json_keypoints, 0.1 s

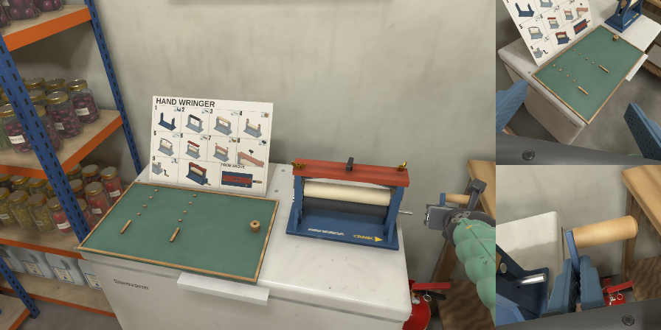R 499 -1071 131, 81 -31 -49, -36 -93 0, 7. L 694 -12 382, 18 -78 -59, -98 -19 -4, 110. Base. Camera -76 -567 735, 82 -5 -58, -10 -99 -6
{"right": {"points": [401.6, -1033.8, 190.0, 504.1, -1059.0, 131.3, 494.5, -1083.9, 131.4]}, "left": {"points": [672.8, 82.3, 453.2, 630.4, -24.3, 379.3, 757.9, 0.5, 384.6]}, "base": [0.0, 0.0, 0.000]}

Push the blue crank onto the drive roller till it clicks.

{"right": {"points": [436.5, -1037.5, 172.4, 537.7, -1066.1, 113.8, 530.5, -1084.8, 113.9]}, "left": {"points": [672.8, 82.7, 452.9, 630.4, -24.0, 379.1, 757.9, 0.8, 384.5]}}
